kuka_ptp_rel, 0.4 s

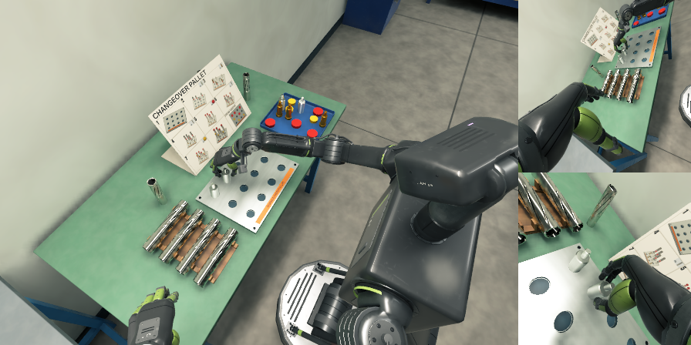R joints 48 19 -41 78 36 -70 10, 612 -103 66, 0 -1 -100, 91 41 0, 36, tips 15 21 124, 24 71 125, 5 73 125, -10 42 56, -22 41 51. L joints 101 91 -72 108 115 -83 -23, 371 387 337, 0 -1 -100, -71 71 -1, 96, tips 15 12 123, 21 -106 124, 4 -106 125, -13 -107 122, -28 -104 102. Torso joints 448. Base. Camera 194 352 977, 28 -48 -83, -86 -50 0

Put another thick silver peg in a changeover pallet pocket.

R: PTP_REL {A1 2.58, A2 1.71, A3 1.64, A4 3.64, A5 2.00, A6 -5.45, A7 0.72}
R: GRIP(46.8)
R: SET_thumb({thumb_x -0.1, thumb_y 1.2, thumb_z 0.0})
R: SET_index({index_x 0.0, index_y -0.3, index_z 0.1})
R: SET_middle({middle_x 0.9, middle_y -1.6, middle_z 0.0})
R: SET_ring({ring_x 0.1, ring_y -1.4, ring_z 3.3})
R: SET_little({little_x 0.0, little_y 0.4, little_z 2.7})
L: PTP_REL {A1 0.02, A2 0.00, A3 0.02, A4 0.05, A5 -0.01, A6 -0.01, A7 0.05}
